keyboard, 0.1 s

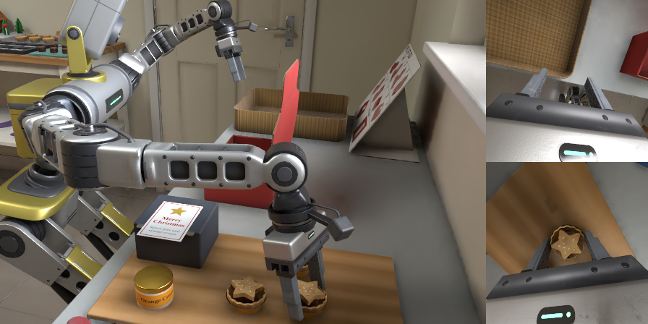R 108 452 526, 21 97 -15, -57 0 -82, 65. L -4 310 1375, 31 93 -20, -21 -14 -97, 73. Base. Camera 480, 1 40 92, 100 -2 0

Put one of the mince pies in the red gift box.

R> x4
